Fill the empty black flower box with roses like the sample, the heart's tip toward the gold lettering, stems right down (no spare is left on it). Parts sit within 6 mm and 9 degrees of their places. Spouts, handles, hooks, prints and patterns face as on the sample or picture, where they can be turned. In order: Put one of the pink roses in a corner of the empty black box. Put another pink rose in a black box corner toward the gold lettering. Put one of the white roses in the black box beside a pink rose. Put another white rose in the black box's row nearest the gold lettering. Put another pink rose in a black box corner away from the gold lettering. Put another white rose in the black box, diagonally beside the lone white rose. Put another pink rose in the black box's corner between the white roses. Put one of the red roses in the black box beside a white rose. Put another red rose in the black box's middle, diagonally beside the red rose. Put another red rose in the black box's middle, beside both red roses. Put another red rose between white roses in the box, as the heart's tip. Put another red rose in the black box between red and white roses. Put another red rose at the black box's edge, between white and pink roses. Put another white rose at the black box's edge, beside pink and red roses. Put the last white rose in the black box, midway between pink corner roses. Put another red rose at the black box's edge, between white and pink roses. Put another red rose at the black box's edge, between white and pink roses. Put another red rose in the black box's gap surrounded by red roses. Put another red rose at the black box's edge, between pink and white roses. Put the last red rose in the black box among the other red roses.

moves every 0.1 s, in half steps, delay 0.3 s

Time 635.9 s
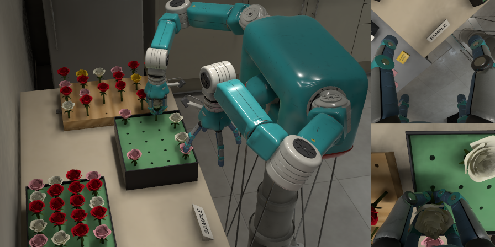C538 R479799652500600500446500416001t500493623i507500623m500507623r492500623e498737722 L519739537500600500475500597126t500573623i573500623m500427623r427500623e558703478

R504524502m499481488
R502514502m498481488
Rm498482488
Rm498482488
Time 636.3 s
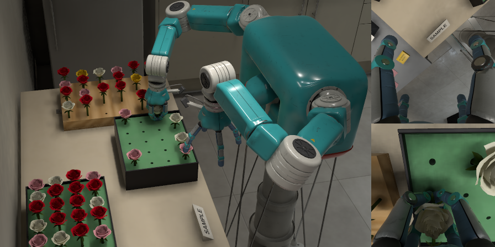C538 R479805652500600500446500416001t500493622i507500623m500507623r492500623e498740721 L519739537500600500475500597126t500573623i573500623m500427623r427500623e558703478

Rm498482489
Rt500509495i488500493m499486492r514500492
R504504502t500503499i496500498m500495498r505500498
R502502502t500499500i501500500m500501500r499500500
R502498502t500498500i502500500m500502500r498500500
R502494502t500497500i503500500m500503500r497500500
R502490502t500496500i504500500m500504500r496500500
R502488500t500488500i512500500m500513499r488500499
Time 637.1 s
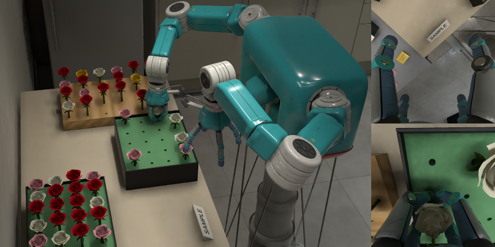C538 R479806652500600500446499416002t500492623i508500623m500508623r491500623e498741721 L519739537500600500475500597126t500573623i573500623m500427623r427500623e558703478

R502486500t500480500i520500500m500520499r481500500
R502486500t500480500i521500500m500521500r479500500
R502486500t500486500i516500500
R502484500
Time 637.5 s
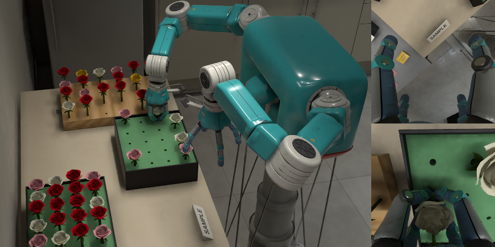C538 R479805652500600500445500416013t500487623i512500623m500513623r487500623e498740722 L519739537500600500475500597126t500573623i573500623m500427623r427500623e558703478

R502482500
R502480500i503500500r499500500
R500480502
R500480502
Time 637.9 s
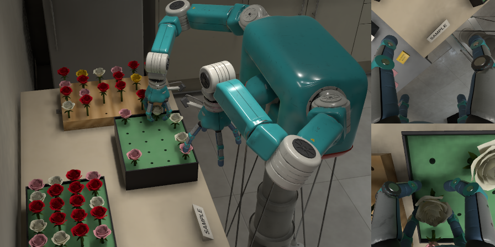C538 R479802652500600500445500416052t500467623i531500623m500532623r467500623e498739722 L519739537500600500475500597126t500573623i573500623m500427623r427500623e558703478

R502476500
R502468500
R500454502
R497444508
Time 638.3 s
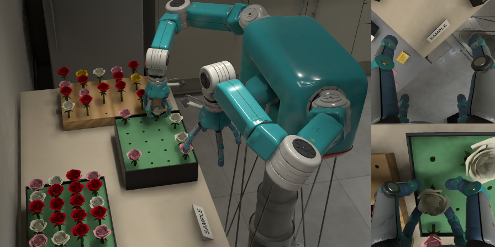C538 R479798652500600500445500416054t500466623i534500623m500534623r466500623e498737722 L519739537500600500475500597126t500573623i573500623m500427623r427500623e558703478

R483450534
R467462559
R459474578
R454482587
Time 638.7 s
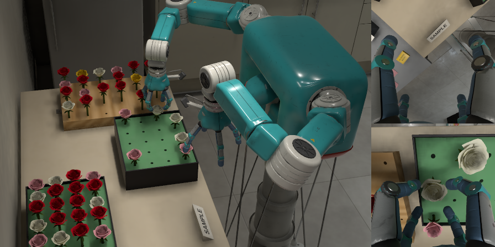C538 R479789653500600500445500416054t500466623i534500623m500534623r466500623e498732723 L519739537500600500475500597126t500573623i573500623m500427623r427500623e558703478

R452488587e534470537
R452492587
R450496589
R450498589
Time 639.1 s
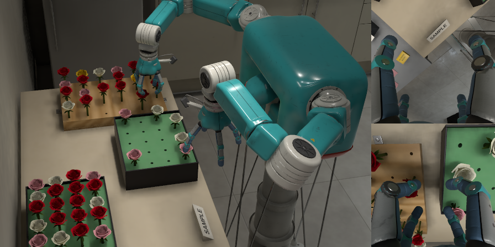C538 R470783669500600500445500416054t500466623i534500623m500534623r466500623e505725733 L519739537500600500475500597126t500573623i573500623m500427623r427500623e558703478

R452498589
R452500587
R452504587
R452508587
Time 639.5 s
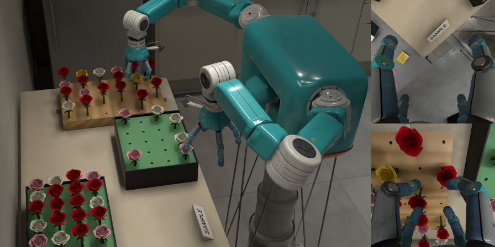C538 R459782688500600500445500416054t500466623i534500623m500534623r466500623e511721738 L519740537500600500475500597126t500573623i573500623m500427623r427500623e558703478

R452512585
R454520583
R459534574
R468548561
